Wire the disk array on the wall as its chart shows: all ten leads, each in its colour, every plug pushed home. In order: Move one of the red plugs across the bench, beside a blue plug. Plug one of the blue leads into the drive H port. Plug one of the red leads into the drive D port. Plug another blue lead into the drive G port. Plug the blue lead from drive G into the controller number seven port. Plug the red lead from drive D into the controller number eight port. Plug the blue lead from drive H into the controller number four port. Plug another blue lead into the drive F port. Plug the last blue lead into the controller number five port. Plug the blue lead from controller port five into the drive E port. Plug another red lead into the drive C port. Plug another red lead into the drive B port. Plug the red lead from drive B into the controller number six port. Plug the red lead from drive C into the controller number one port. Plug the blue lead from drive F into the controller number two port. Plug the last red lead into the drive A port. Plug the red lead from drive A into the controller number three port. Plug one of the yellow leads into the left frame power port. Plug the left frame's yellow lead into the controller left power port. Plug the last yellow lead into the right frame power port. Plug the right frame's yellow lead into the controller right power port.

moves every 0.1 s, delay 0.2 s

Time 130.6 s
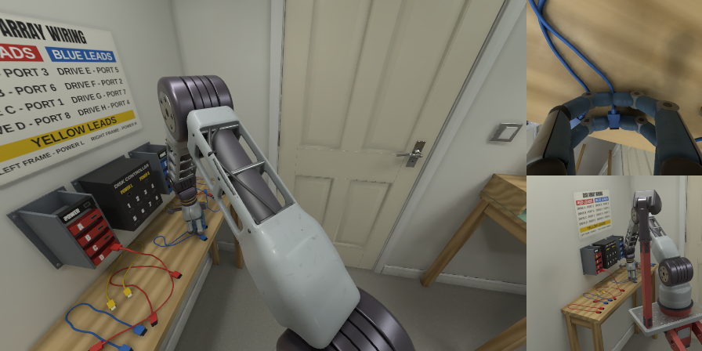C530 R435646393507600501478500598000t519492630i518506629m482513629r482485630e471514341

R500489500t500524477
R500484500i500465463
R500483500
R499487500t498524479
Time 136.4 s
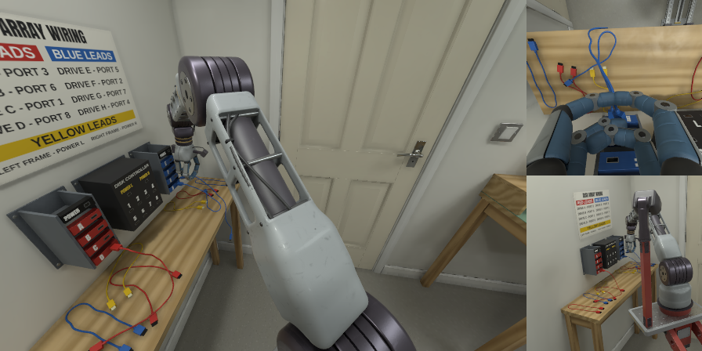C530 R428595417489599501482499402000t518496631i518505631m482478598r482509624e483505340

R521461491502503506500
R519459491501505506500
R516457490501505505500
R514457491501505505500
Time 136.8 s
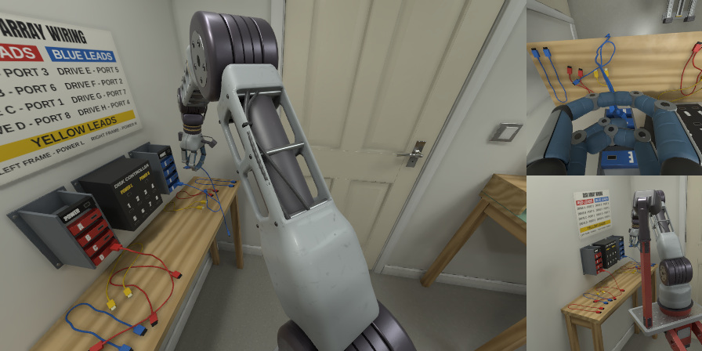C530 R436580414481598505478500402000t518496631i518505631m482478598r482509624e493493332

R513456491501506505500
R512456490501507505500
R511456489501509505500
R509457487501512504500
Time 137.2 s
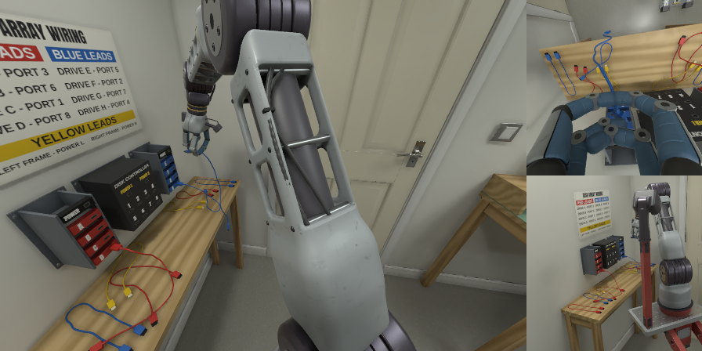C530 R441562410475596508470500405000t518496631i518505631m482478598r482509624e500485322

R506458484501516503500
R504458481501519502500
R502458480501522502500
R500459479501523502500
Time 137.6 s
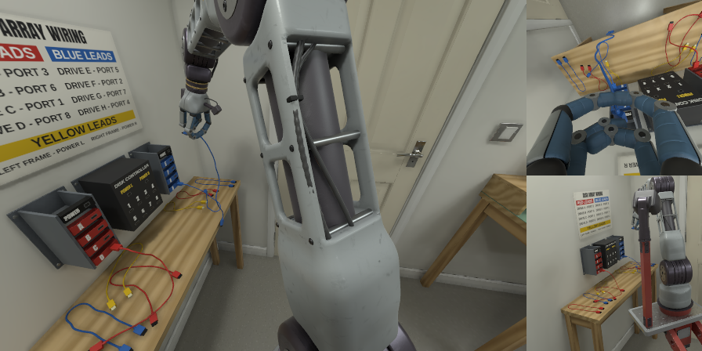C530 R444544404473595516450500414000t518496631i518505631m482478598r482509624e506478311

R499462479501525501500
R499466479500526500500
R498473479500528500500
R497481479500531500500
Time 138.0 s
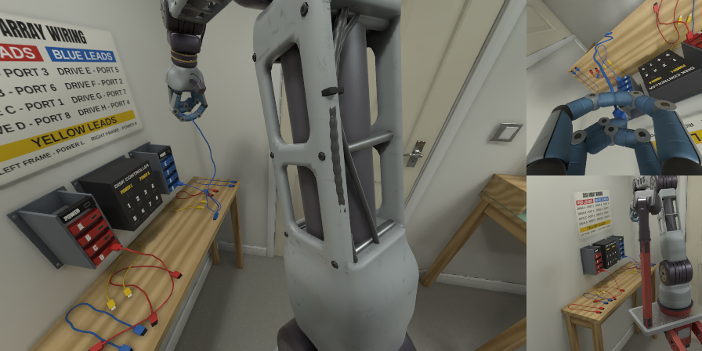C530 R444528396479594526423500436000t518496631i518505631m482478598r482509624e509474300

R496490478500533500500
R495495479500535500500
R494499479500536500500
R494500480500537500500
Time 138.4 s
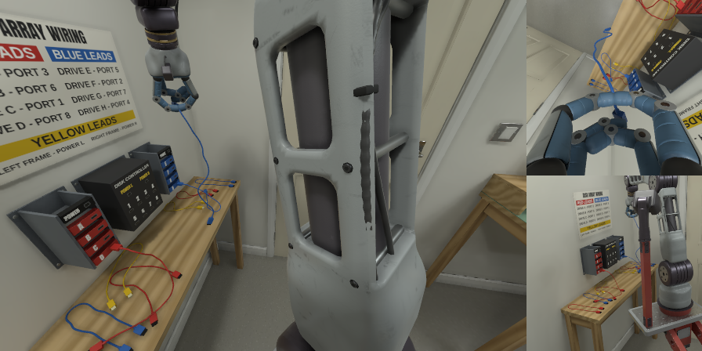C530 R443523387493594533403500477000t518496631i518505631m482478598r482509624e509473294

R495500481500537500500
R494500482500536500500
R494500484500536500500
R494501486500537500500
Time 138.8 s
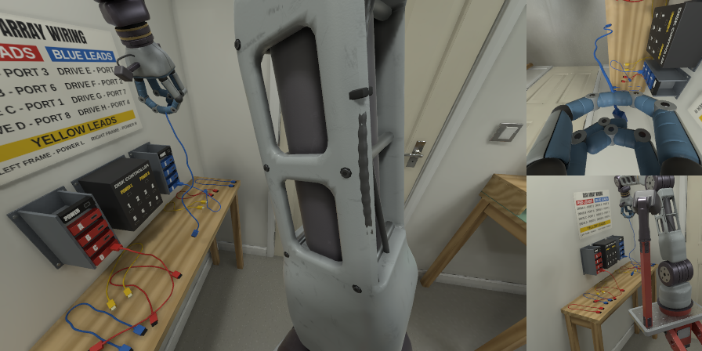C530 R441522379510594533404500529000t518496631i518505631m482478598r482509624e504473294

R494502489499537500500
R493501491499536501500
R493502494500536500500
R494502495500537500500
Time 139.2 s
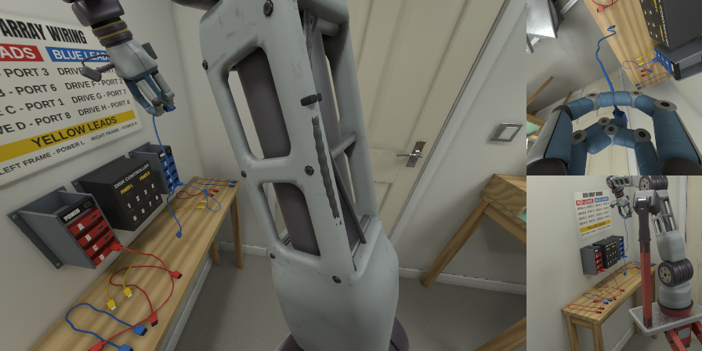C530 R439523374525594523431500573000t518496631i518505631m482478598r482509624e496477299

R494502497500536500500
R496501497500534500500
R496502497500529500500
R497501499500524500500
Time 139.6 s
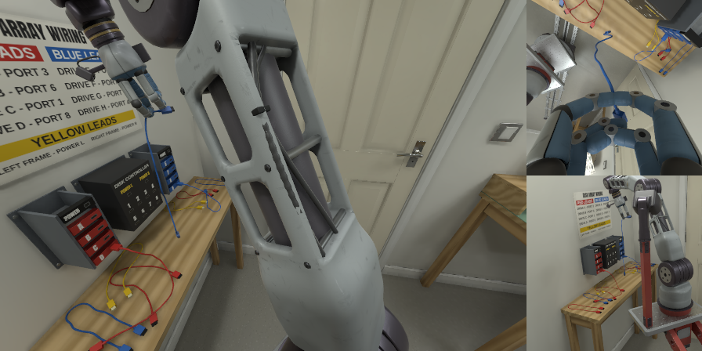C530 R437523372533594509476500597000t518496631i518505631m482478598r482509624e487482306

R498500499499517500500
R499501500499510500500
R500501499500505500500
hold
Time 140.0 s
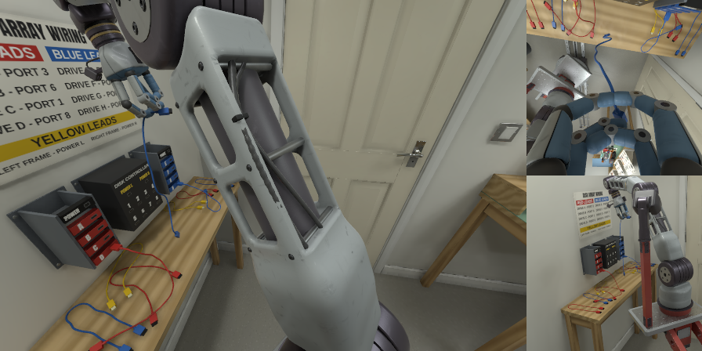C530 R436524371534594499502500600000t518496631i518505631m482478598r482509624e484485310

R500500500
hold
hold
hold
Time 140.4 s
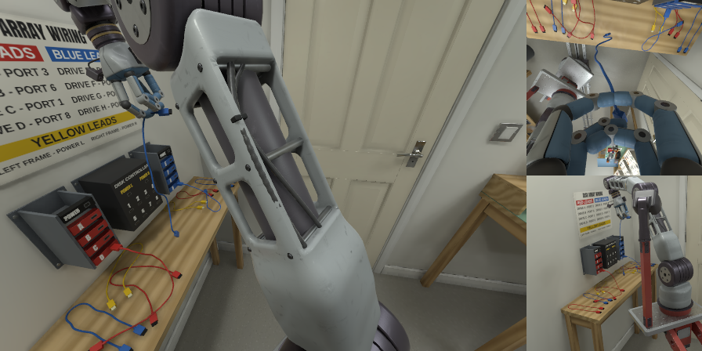C530 R436524371534594499503500600000t518496631i518505631m482478598r482509624e484485310

hold
hold
hold
R500500499
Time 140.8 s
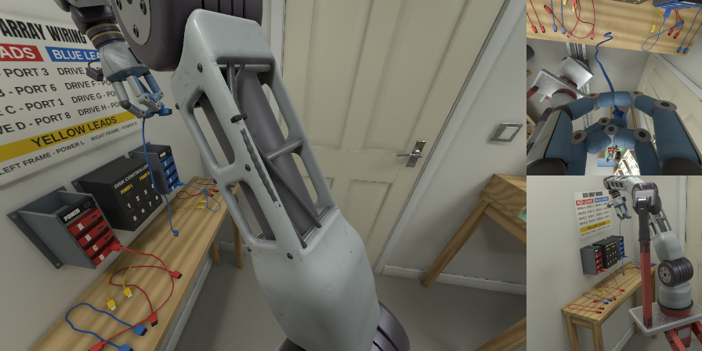C530 R436524371534594499503500600000t518496631i518505631m482478598r482509624e484485310

hold
hold
hold
hold
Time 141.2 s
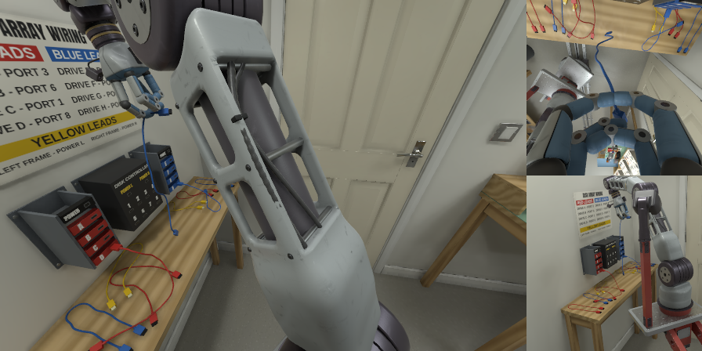C530 R436524371534594499503500600000t518496631i518505631m482478598r482509624e484485310

hold
hold
hold
hold
